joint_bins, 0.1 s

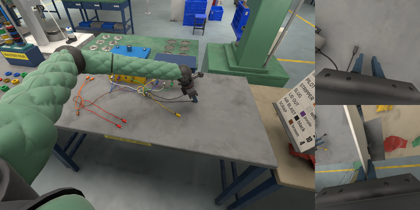R joints 108 66 -99 95 -72 92 22, 775 -478 379, -3 20 -98, 13 -97 -20, 4. L joints 81 37 -99 98 81 -49 1, 829 33 70, 20 -41 -89, -88 -47 2, 25. Torso joints 769. Base. Head 19 45. Camera 143 23 671, 66 24 -71, 33 -94 -1

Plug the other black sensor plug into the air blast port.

128 128 128 128 128 128 128 0 126 129 128 128 130 130 118 58 128 128 128 128 128 128
